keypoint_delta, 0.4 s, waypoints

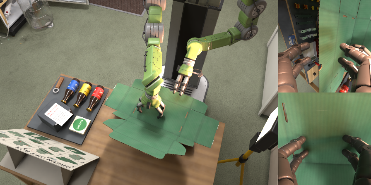R 52 1132 651, 0 100 -1, 94 0 -35, 79, tips 18 -49 147, 18 47 146, -18 49 147, -18 -47 146. L 206 1135 772, -31 64 -70, -26 -77 -58, 64, tips 18 40 147, 18 -40 146, -18 -40 146, -18 40 147. Base. Camera 1910, 0 83 56, 100 1 0

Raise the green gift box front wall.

R498513502514500498486502508t500500500i500496501m500497501r500498501 L476447447503528511513518532t500502500i500497500m500498500r500502500 B500500500
